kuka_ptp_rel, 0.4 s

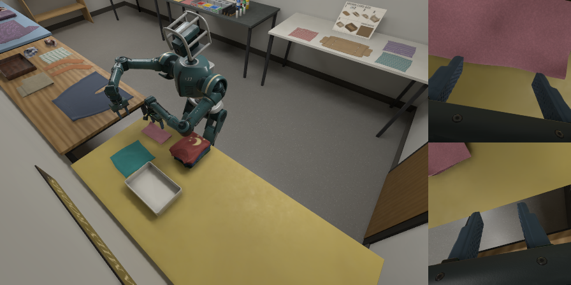R joints 96 52 -94 100 94 -89 -36, 473 -251 152, 0 1 -100, 99 -11 0, 45. L joints 69 2 -82 98 70 -100 94, 342 -80 69, 0 0 -100, 0 -100 0, 88. Torso joints 365. Base. Camera 841 890 1125, -47 -41 -78, -64 76 -2

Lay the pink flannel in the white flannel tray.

L: PTP_REL {A1 -1.07, A2 0.35, A3 -1.00, A4 -0.42, A5 -1.24, A6 1.14, A7 -0.55}
